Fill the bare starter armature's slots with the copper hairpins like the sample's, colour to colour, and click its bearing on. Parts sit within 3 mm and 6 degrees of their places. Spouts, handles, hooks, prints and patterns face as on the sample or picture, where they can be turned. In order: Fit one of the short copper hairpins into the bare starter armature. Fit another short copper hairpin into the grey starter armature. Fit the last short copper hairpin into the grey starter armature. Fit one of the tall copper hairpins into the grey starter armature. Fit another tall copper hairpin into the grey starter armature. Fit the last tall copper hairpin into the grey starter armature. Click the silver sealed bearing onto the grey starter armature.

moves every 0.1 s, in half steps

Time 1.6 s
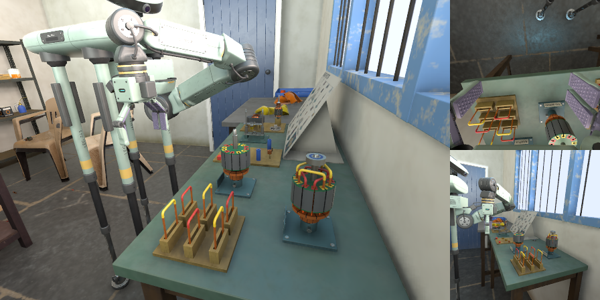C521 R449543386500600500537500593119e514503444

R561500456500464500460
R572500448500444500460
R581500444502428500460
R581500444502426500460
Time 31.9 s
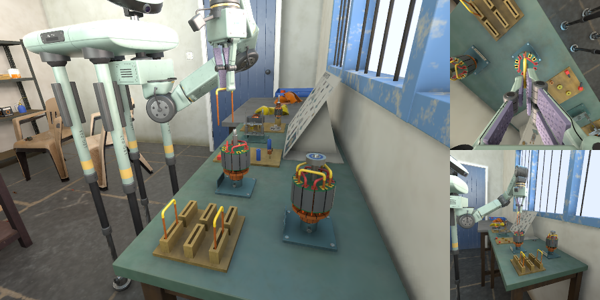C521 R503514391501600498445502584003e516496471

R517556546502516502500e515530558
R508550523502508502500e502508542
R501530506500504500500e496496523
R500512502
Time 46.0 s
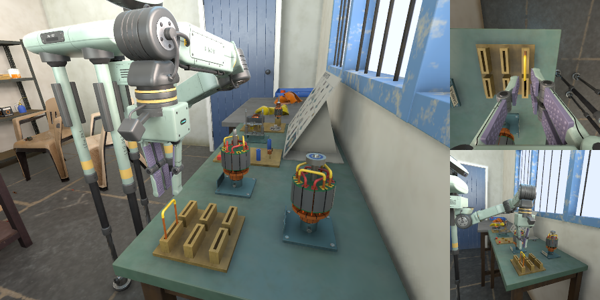C521 R473552341498600501404498528018e505506424

hold
hold
hold
R500512500
R500524500
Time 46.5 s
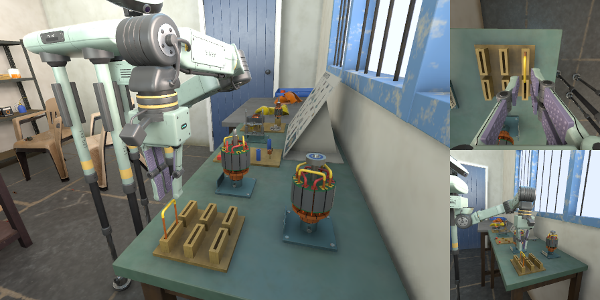C521 R473554341498600500404498528018e505507424

R500530500
R500526502500500502500
R500518502
hold
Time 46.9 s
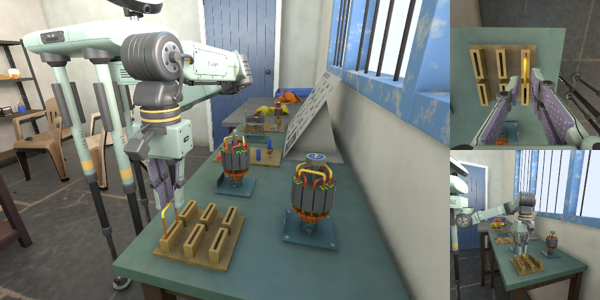C521 R473559341497600500404497528018e507509425

hold
R500498500500500500482
hold
hold
hold
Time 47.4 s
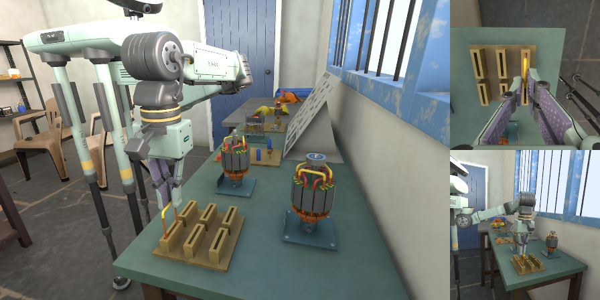C521 R473559341497600500404497528004e507509425

hold
hold
hold
hold
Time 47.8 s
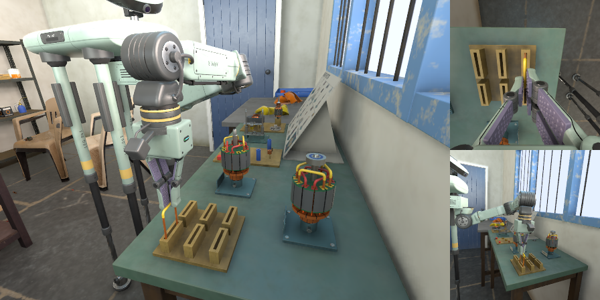C521 R473559341497600500404497528003e507509425

hold
hold
R500480500
R500456500
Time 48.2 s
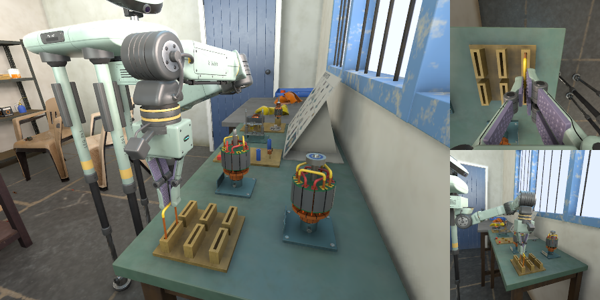C521 R473557341497600501404497528003e506509425

R500428502500494500500
R503410506500486498500
R509400515500468498500
R515404526500452498500
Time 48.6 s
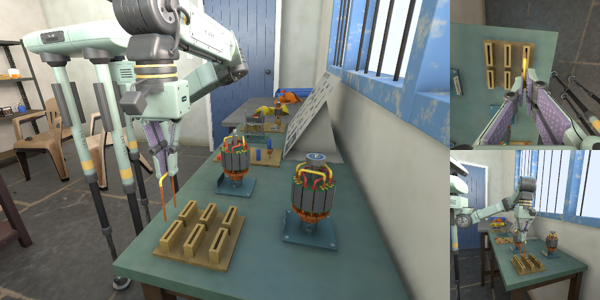C521 R473540343498600500402498517003e503500426

R525412544500442500500
R532426559502440500500e513474548
R540440572502438500500e524482561
R545456579502438498500e526484572
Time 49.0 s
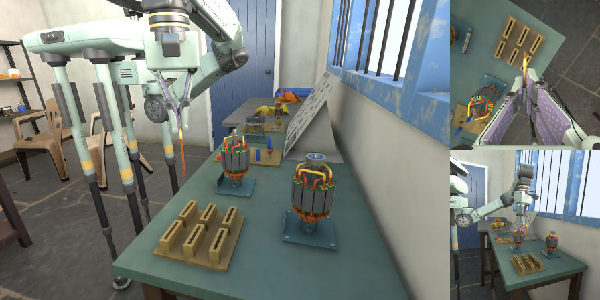C521 R480524354498600499403498474003e505493437

R549472584502438498500e531496576
R549482588502438500500e532502582
R554492590502438500500e525496591
R551498588504442499500
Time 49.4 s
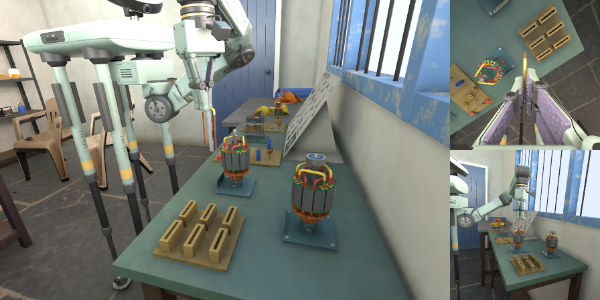C521 R489520370500600498421499439003e511492455

R546502583504450499500
R542506573502460500500
R530516551502474500500
R515524528
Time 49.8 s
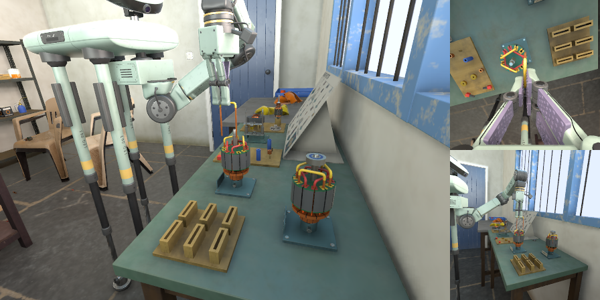C521 R499521387501600499447500415003e512490471

R506520509
R502508502500500500500
R500500500
hold
R500502500
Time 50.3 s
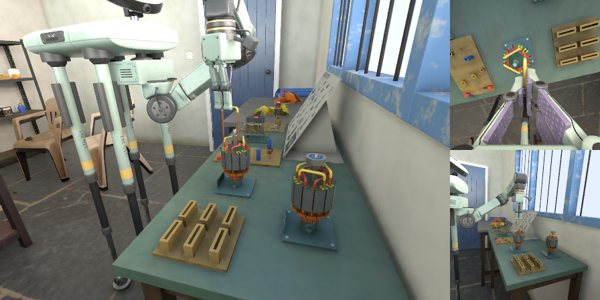C521 R499523388501600500448500415003e513491473

R500514500
R498528500502500500500
R500532500
R500530498
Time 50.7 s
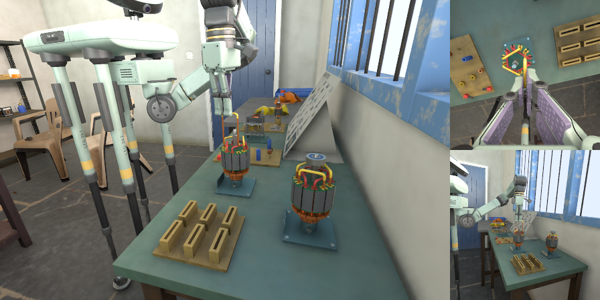C521 R499528388501600501448501415003e514493473

R500526500
R498522500
R500524500
R500530500
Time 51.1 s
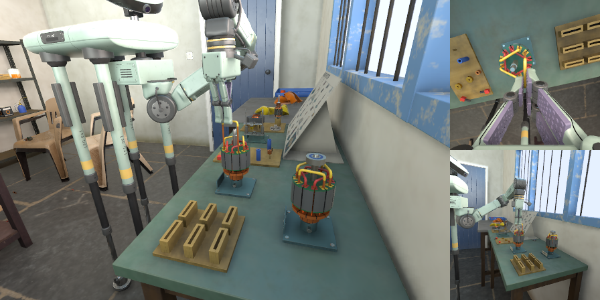C521 R499532388501600501448501415003e515495474

R500538500
R500544500
R500546500
R502546500
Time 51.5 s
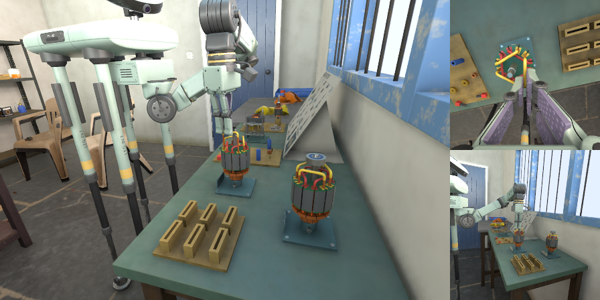C521 R499540388501600501448501415003e517498474

R502542500
R500538500e513524502
R500526500e508516500
hold
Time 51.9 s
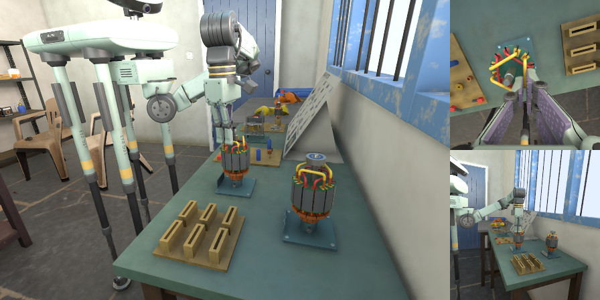C521 R499545388501600500448501415003e518501475

hold
R500506498
R500502498500500502510
R500500498500500502503
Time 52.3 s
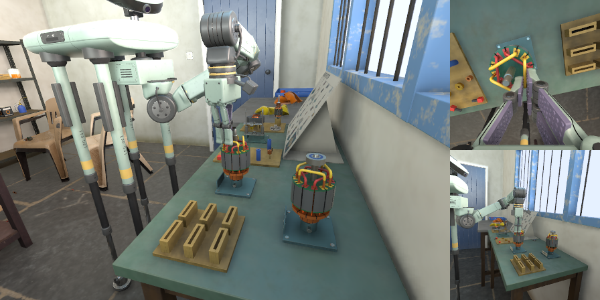C521 R499546388501600500448501415008e518500475

hold
hold
R500500500
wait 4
R500478500
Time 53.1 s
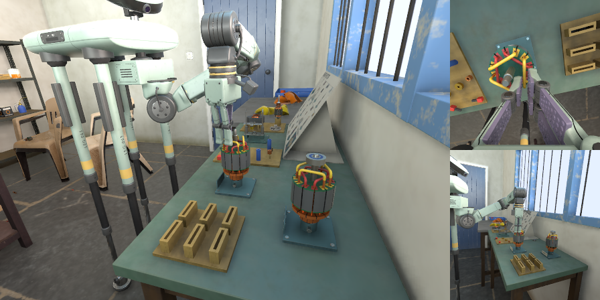C521 R499546388500600501448501415008e518501474

R500456500
R504442501
R513440506500502500540
R539452515500510500500
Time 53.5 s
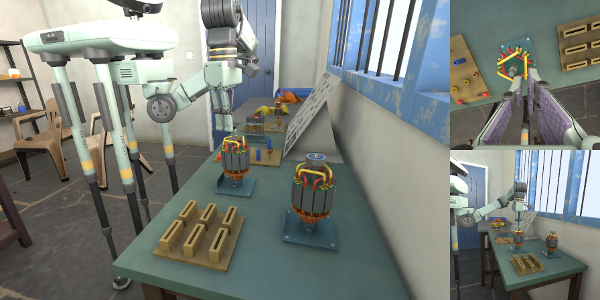C521 R500535388501600500447501415008e516496474

R566466526500518502500
R588484534502528502500
R597492537502538502500
R599498538502544502500
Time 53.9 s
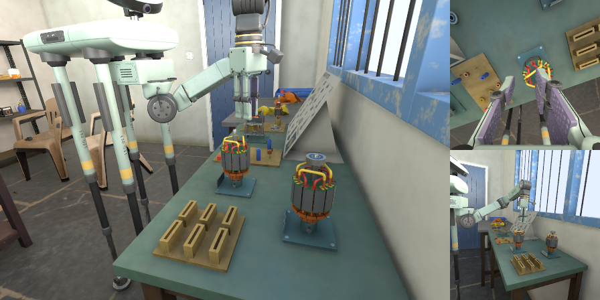C521 R514530394500600501435501424033e518500479

R599502538502544502500
R601508538504544501500e501508518
R599514538504544501500e500502512
R599520538504544499500e502510512
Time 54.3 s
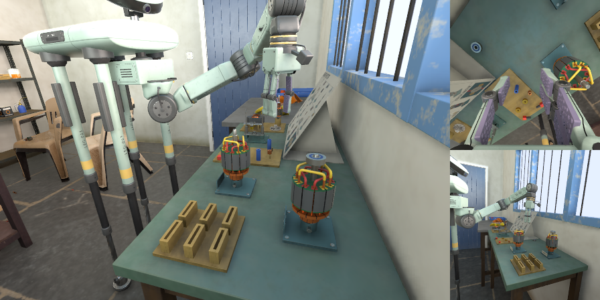C521 R535531402498600503414500448048e519503482

R595528537502544500500e502504510
R595536537502544500500e501506508
R590544534504544499500
R583560531504544499500
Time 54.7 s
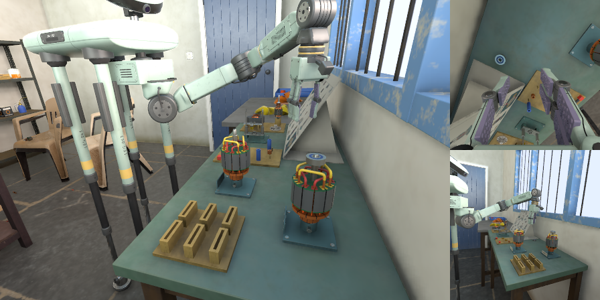C521 R555537410498600506403500478048e520506483

R574570527504544499500
R564582525504544497500e508524511
R550590519504544497500e507522513
R535598514502538498500e509536517
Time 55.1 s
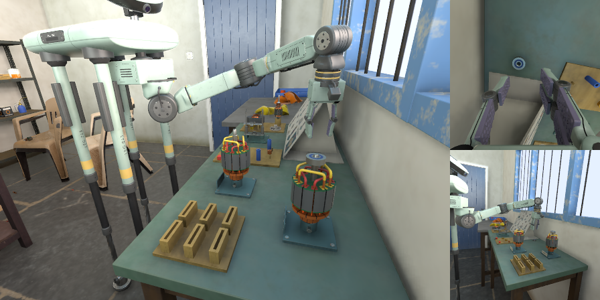C521 R571554416501600509401500513048e522512484

R522596506502530500500e510544512
R511578504502520500500
R504556501
R502528500500502498500
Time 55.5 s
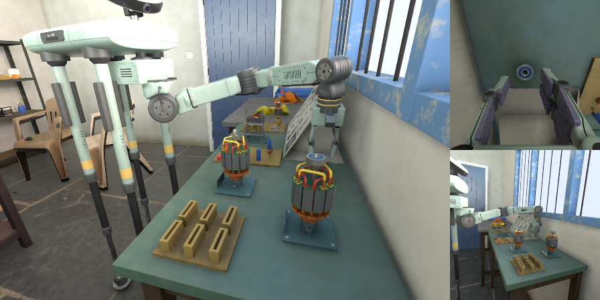C521 R574570417502599510404499528048e524520486

hold
R500500500
hold
R500502500
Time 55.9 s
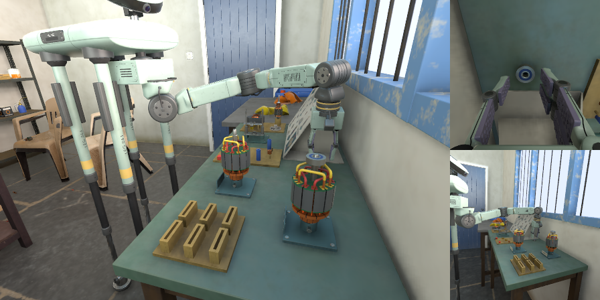C521 R574572417503599510404500528048e524521487

R500514500
R498528500
R498534500
R498532500
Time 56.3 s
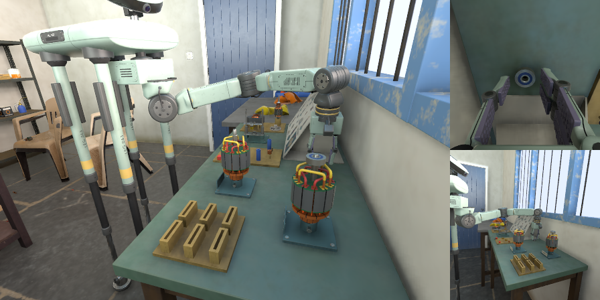C521 R574577417503599510404500528048e524523487

R500520500
hold
R500500500
R500500500500500500460
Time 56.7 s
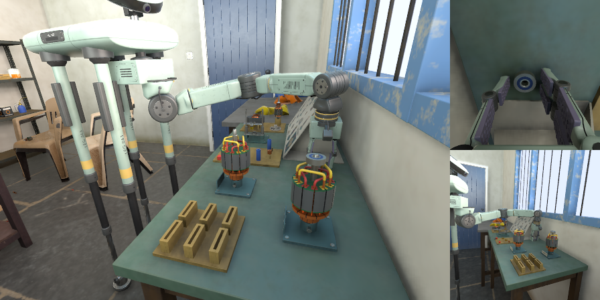C521 R574580417503599510404500528048e525524488

R500500500500500500460
R500500500500500500460
R500500500500500500460
R500500500500500500465
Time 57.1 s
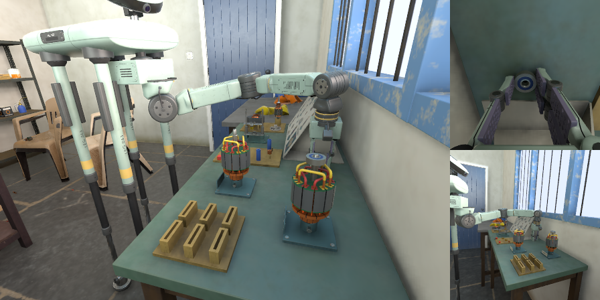C521 R574580417503599510404500528033e525524488

hold
hold
hold
hold
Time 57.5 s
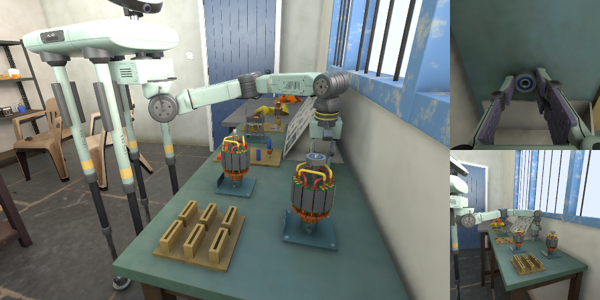C521 R574580417503599510404500528032e525524488

hold
R500476500
R500448500
R496418499
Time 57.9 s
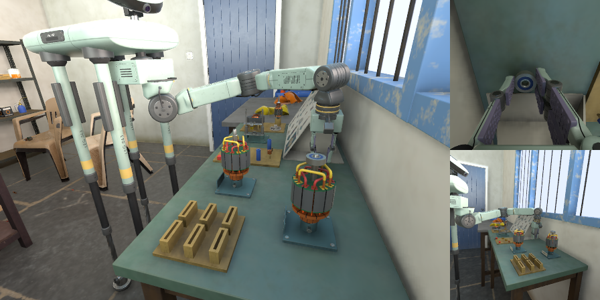C521 R574573417503599510404500528032e524522487

R487402496
R478390490
R467392486
R452402481
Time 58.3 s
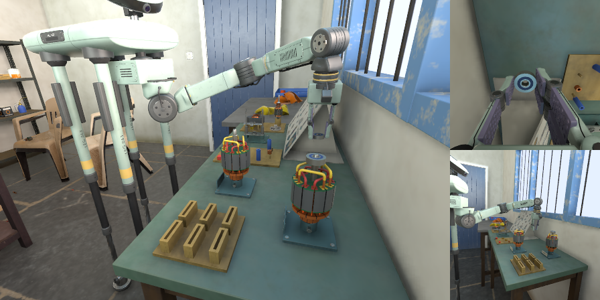C521 R568550415504599510404501528032e522511485

R441412477
R425422471
R417436469
R408452465
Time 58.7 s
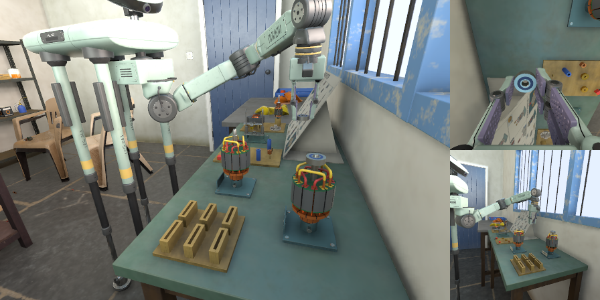C521 R552535409504599510404501528032e518502483

R403464463
R399474460
R395482459
R396492459
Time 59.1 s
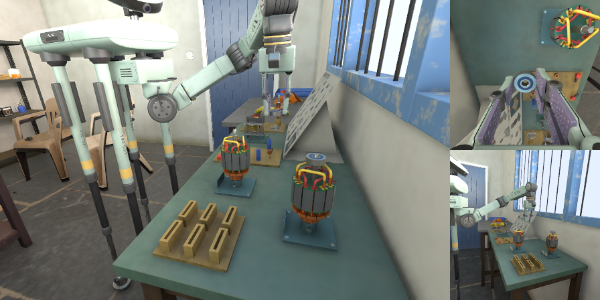C521 R531530401504599510404501528032e516496480

R396500459
R397504461
R403506463
R423512470
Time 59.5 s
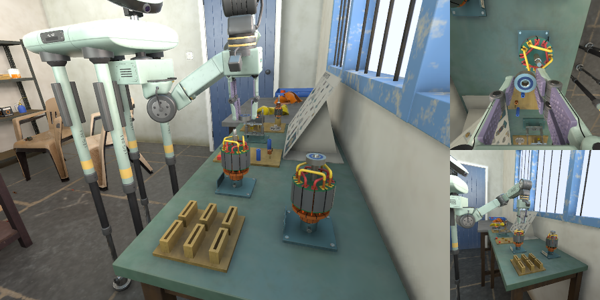C521 R512531393504599510404501528032e514493475

R447518479
R473514489
hold
hold
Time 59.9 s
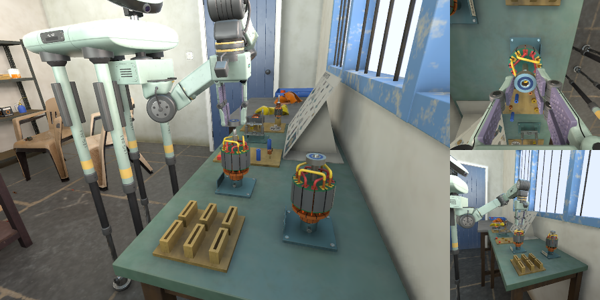C521 R505533391503599510404500528032e514492472

hold
R500510502
R500520502
R502522502
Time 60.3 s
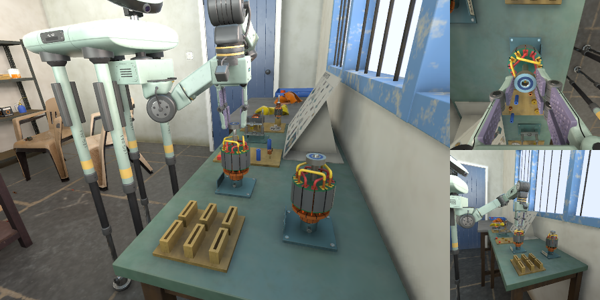C521 R505536391503599510404500528032e514493472

R502516500
R500514500
R500516500
R500516500
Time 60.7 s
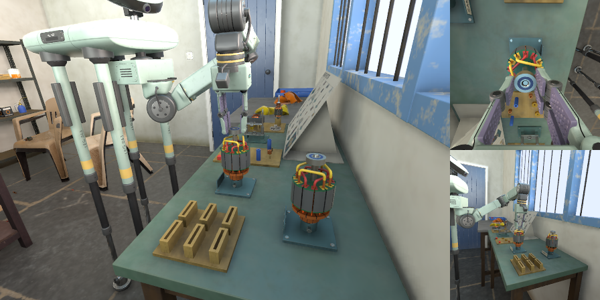C521 R505539391503599510404500528032e515495473

R500514500
R500514500
R500516500
R502522500
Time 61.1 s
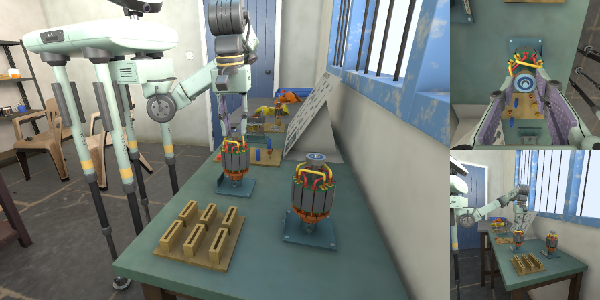C521 R505540391504599510404501528032e516495473

R502528500
hold
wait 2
R502516500
R502506500
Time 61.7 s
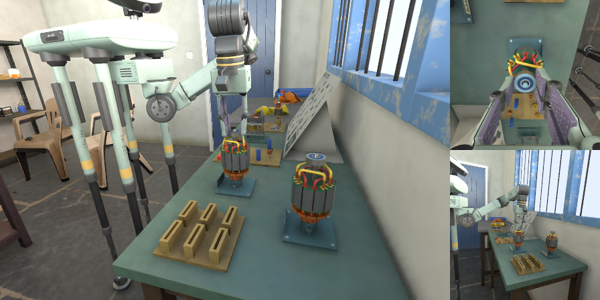C521 R505540391503599510404501528032e516495473

R502500500
R502496500
R502494500
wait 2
R502496500
R502498500500500500514
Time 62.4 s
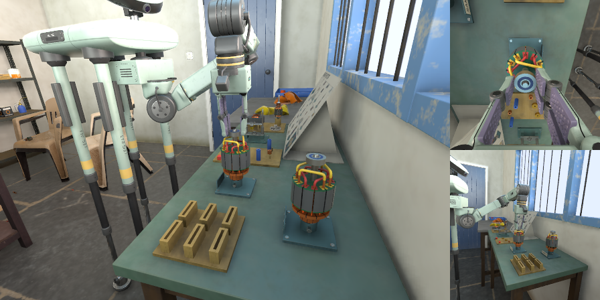C521 R505540391503599510404500528032e515495473

R502500500
hold
hold
R498498500500502500529
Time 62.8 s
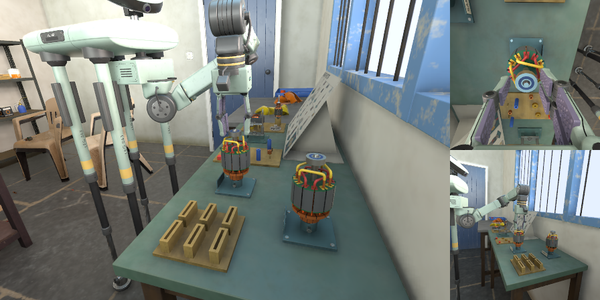C521 R505540391503599510404501528047e516495473

R498482500
R498464500500500500500
R497446505
R492436510
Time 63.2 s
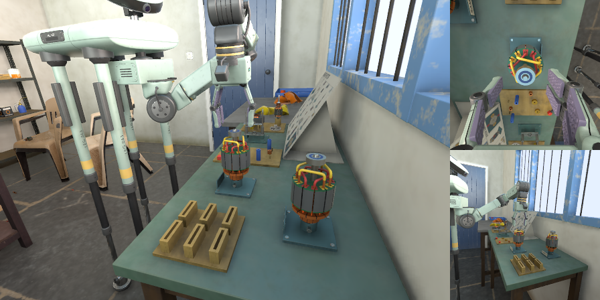C521 R505533391503599510404501529074e514493473

R480440524
R470454536
R471472538e500502522
R475484529e512520510
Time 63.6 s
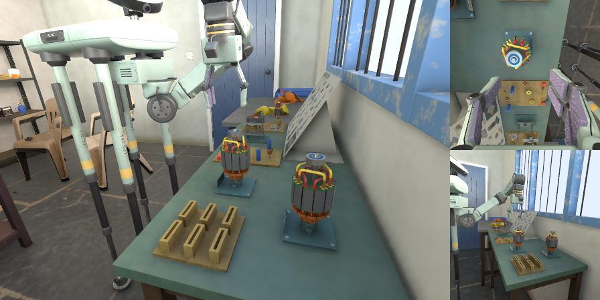C521 R500524397504599509404501529075e512489477

R487496515e513520502
R497500505
hold
hold
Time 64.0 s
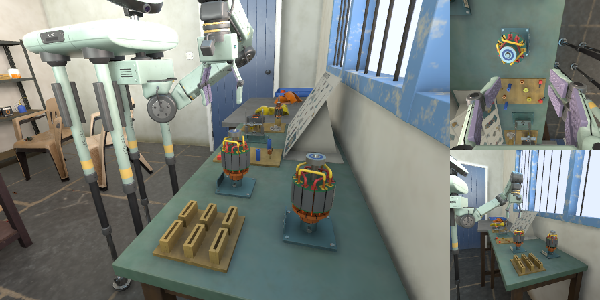C521 R498522400504599510404501529075e513492477

hold
hold
hold
hold
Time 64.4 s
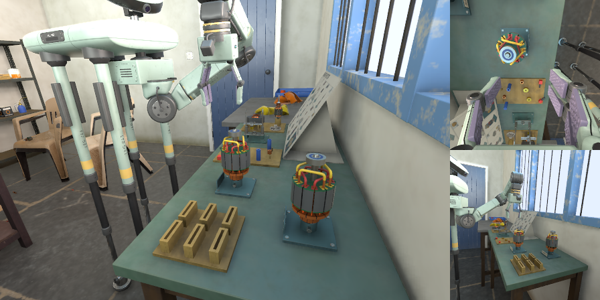C521 R498522400503599510404500529075e513492477

hold
hold
hold
hold
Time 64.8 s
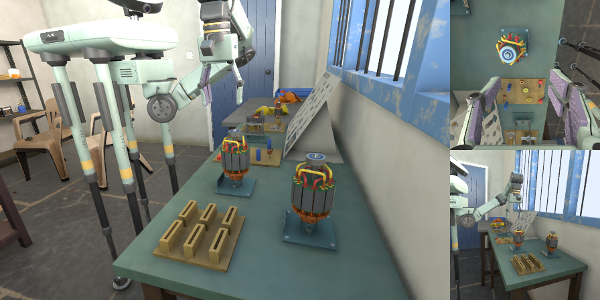C521 R498523400503599510404500529075e513492477

done
